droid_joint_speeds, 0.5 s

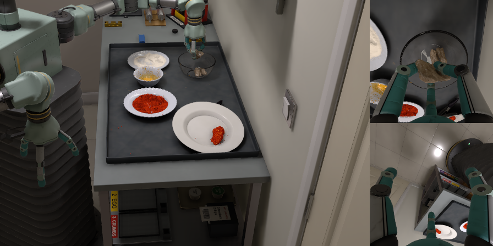R joints 113 61 -93 113 -117 126 69, 417 -320 229, 0 0 -100, -50 86 0, 142, tips 0 -82 147, 71 41 147, -71 41 147. L joints 84 84 -81 73 -129 109 3, 387 674 98, 5 5 -100, 65 76 7, 17, tips 0 13 145, 10 -5 144, -21 -13 146. Torso joints 382. Base. Camera 1189 -1067 1108, -35 73 -59, 89 46 3

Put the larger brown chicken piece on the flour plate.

[0.00, 0.00, 0.00, -0.01, 0.00, 0.00, 0.00, 0.00, 0.000, 0.000, 0.000, 0.000, 0.000, 0.000, 0.000, 0.000, 0.000, 0.01, 0.63, -0.12, 0.60, 0.18, -0.07, 0.35, 1.00, 0.000, 0.000, 0.000, -0.003, 0.001, 0.001, 0.000, 0.000, 0.000, 0.001, 0.000, 0.000, 0.000]
